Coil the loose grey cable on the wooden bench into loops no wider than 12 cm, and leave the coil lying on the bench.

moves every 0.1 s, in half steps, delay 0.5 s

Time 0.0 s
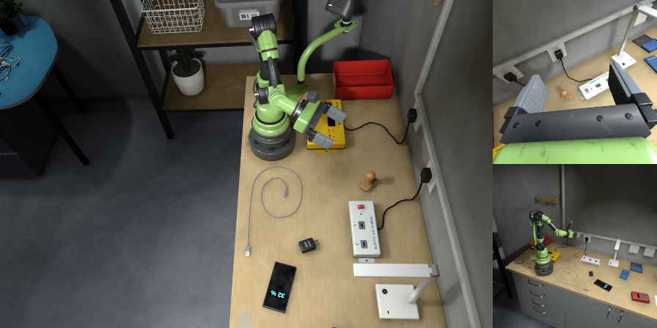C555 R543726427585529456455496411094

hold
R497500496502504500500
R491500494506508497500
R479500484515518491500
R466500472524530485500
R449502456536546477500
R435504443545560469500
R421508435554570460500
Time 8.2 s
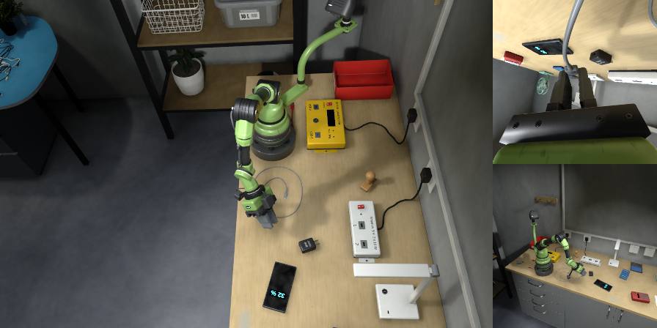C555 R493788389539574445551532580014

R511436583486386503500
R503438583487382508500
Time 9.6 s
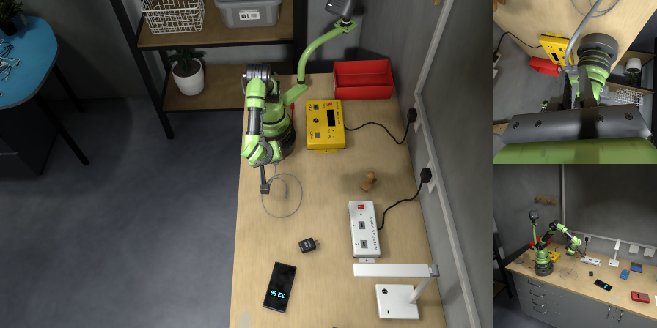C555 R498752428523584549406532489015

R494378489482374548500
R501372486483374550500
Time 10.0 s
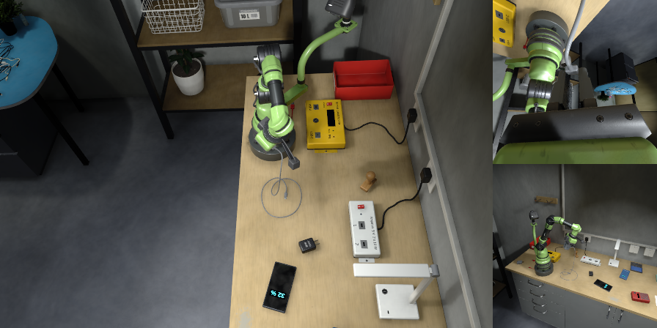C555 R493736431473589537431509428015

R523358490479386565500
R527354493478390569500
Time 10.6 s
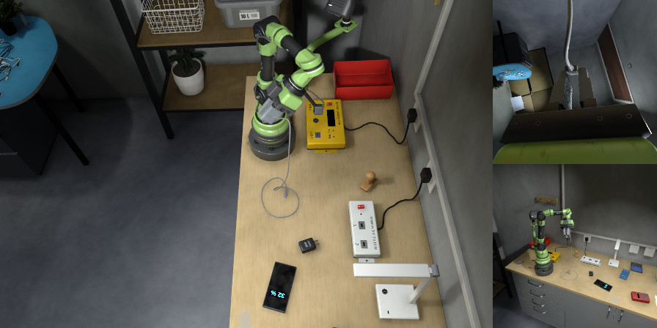C555 R494706428432568471526486405015

R531360523468442612500
R525372526467462622500
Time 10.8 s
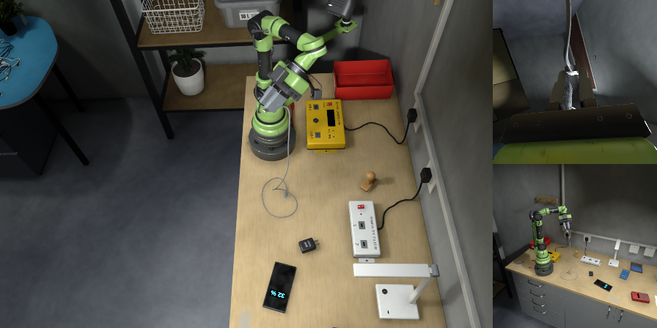C555 R496695428433553448555488418015

R511396524473488629500
R493422520479512632500
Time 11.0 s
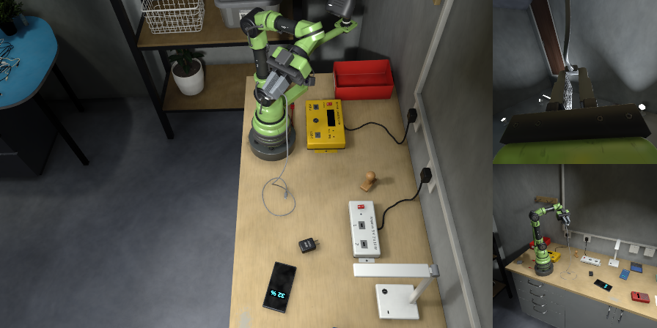C555 R498683428440535428577498436015

R471460509493532619500
R453492500506544601500
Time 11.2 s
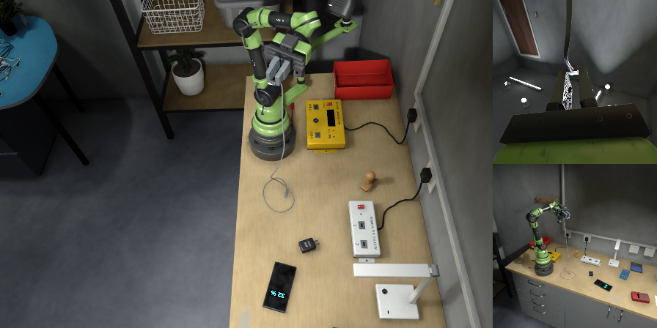C555 R501672429450513414587516452015

R450514495515542568500
R456520494516534542500
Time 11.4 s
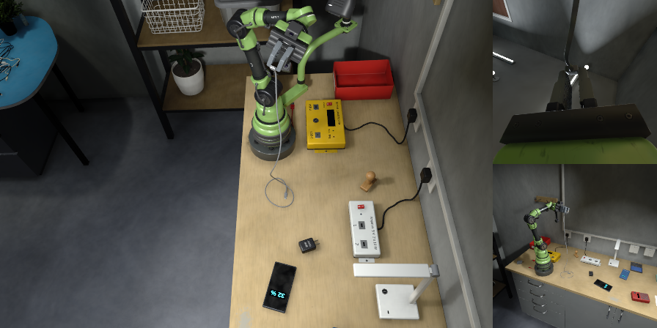C555 R503662431459490409582540459015

R471516495512520520500
hold
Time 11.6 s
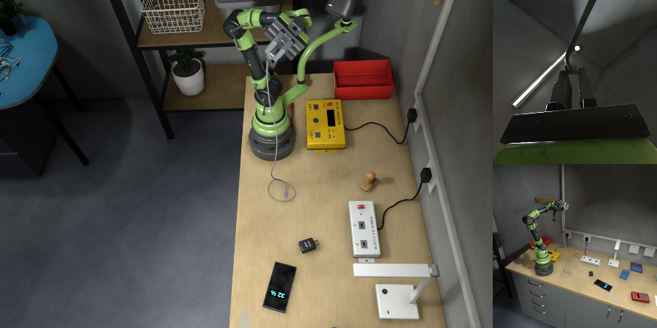C555 R502655433463471412562563453015

R494504499
hold
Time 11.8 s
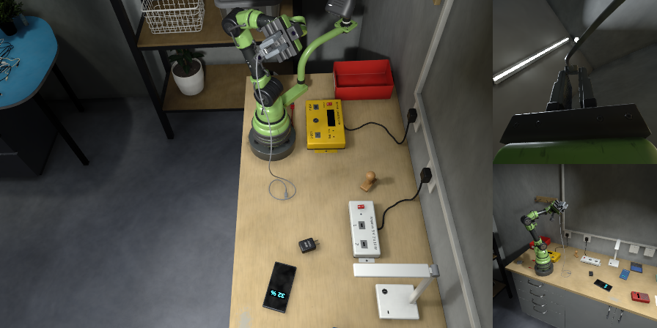C555 R498655433462462416536577448015

hold
hold
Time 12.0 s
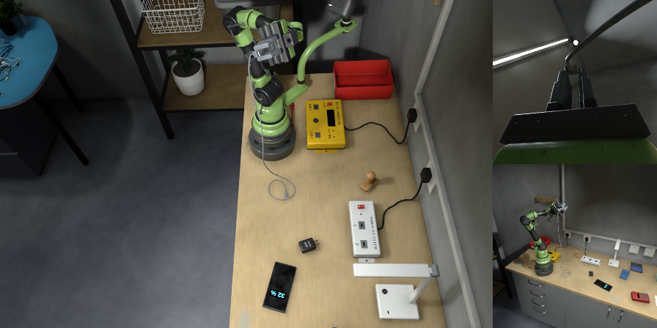C555 R495657432458461418523583449015

hold
hold
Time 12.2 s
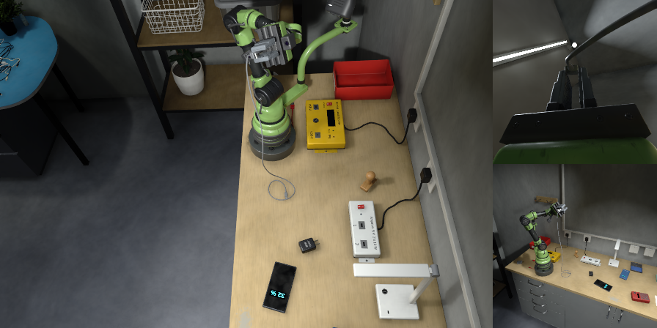C555 R494657432457461418520584450015

hold
hold
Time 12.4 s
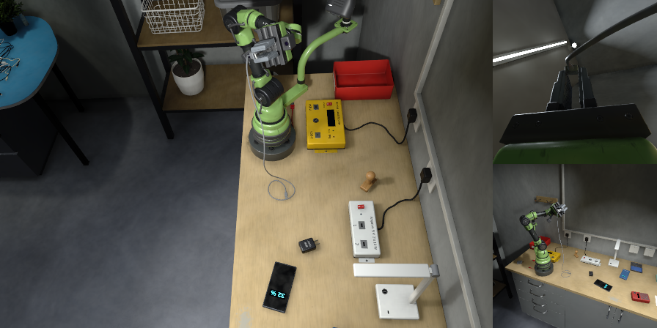C555 R494657432457462418520584450015

hold
hold
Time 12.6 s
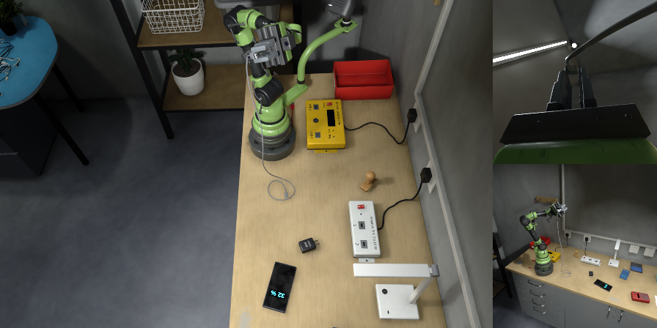C555 R494657432457462418520584450015

hold
hold
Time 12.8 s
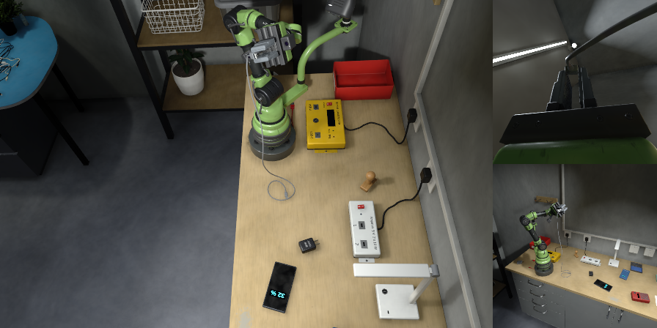C555 R494657432457462418520584450015

hold
R490504500499502492500
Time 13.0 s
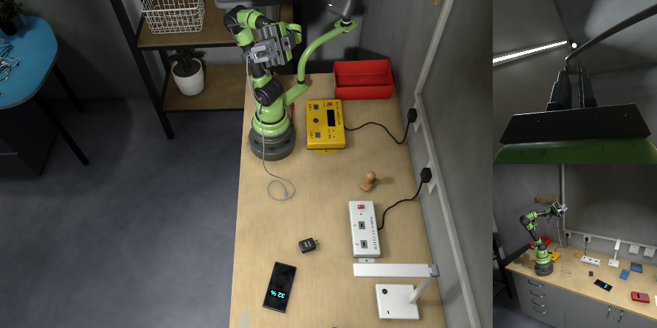C555 R494657432457462418520584450015

R475512498501506484500
R450530493509514470500
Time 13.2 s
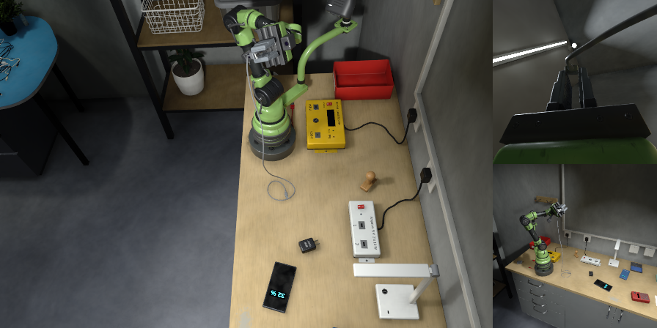C555 R494657432457462418520584450015

R429546489522522463500
R421562482542524462500
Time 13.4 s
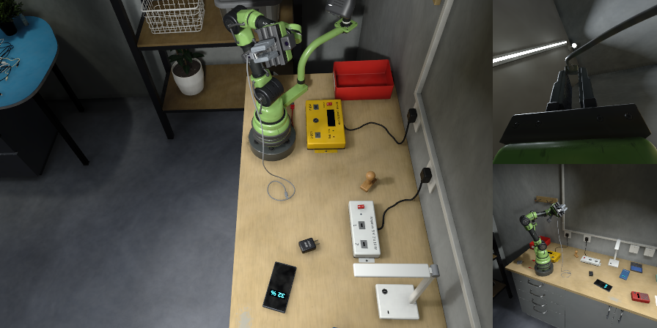C555 R494657432457462418520584450015

R425572479559520465500
R441572476567510465500
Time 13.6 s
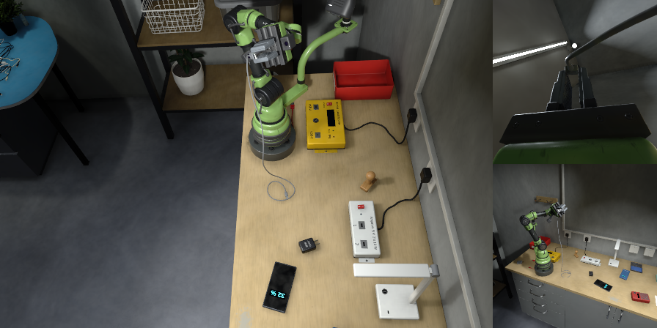C555 R493658432456462419521584450015

R460564479565498464500
R478554482554488462500
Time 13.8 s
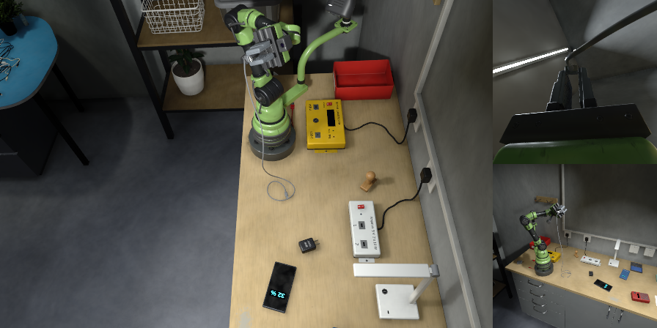C555 R489660432450467419526583451015

R495546485543480460500
R510542486535474457500
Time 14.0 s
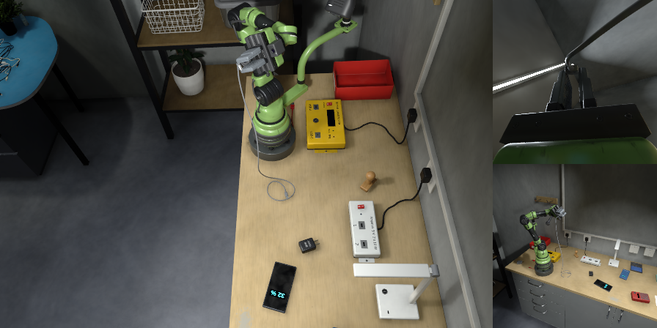C555 R483665430442482421531585458015

R522540488531470458500
R537540489527462460500
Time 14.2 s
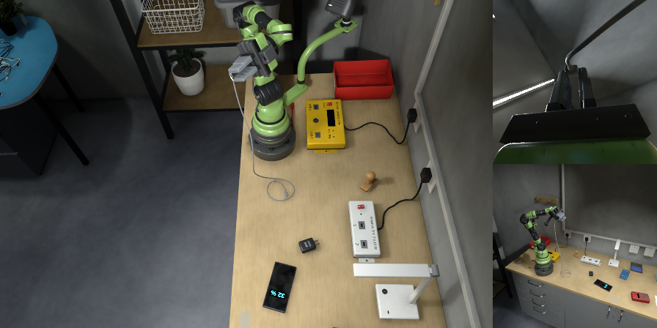C555 R478671428439502421538588473015

R549542491526456463500
R564548496526446465500
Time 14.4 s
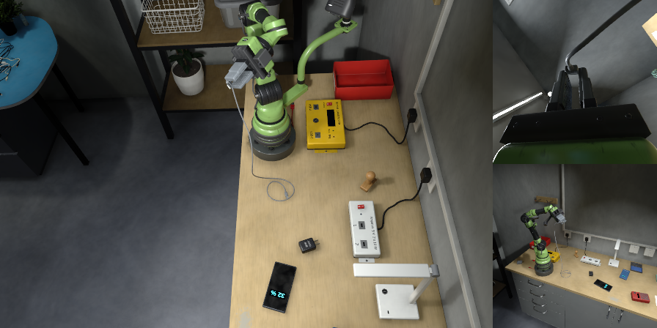C555 R476675427442521421548587488015

R578556502526440465500
R589568510530434462500
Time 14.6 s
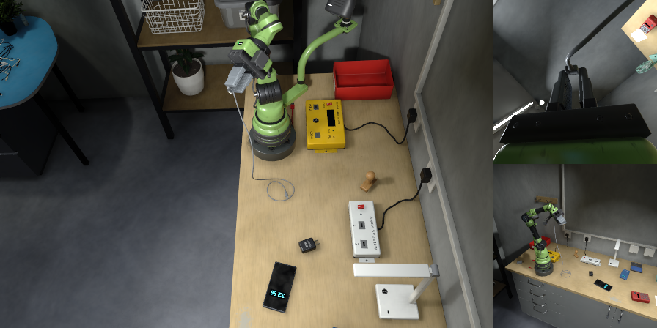C555 R476678426451535420558581499015

R595578519531430458500
R600590526536428451500
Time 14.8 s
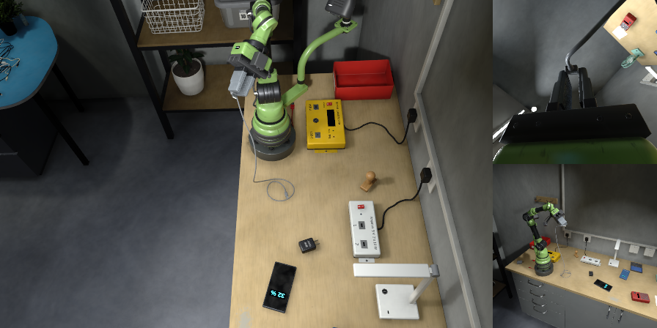C555 R479682425463546419566574511015

R601596532539424448500
R600604537545420447500
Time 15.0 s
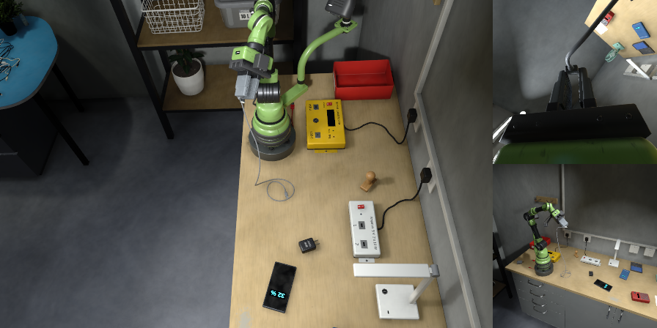C555 R483685425479554419571566526015

R597606539550414452500
R590608538551404466500
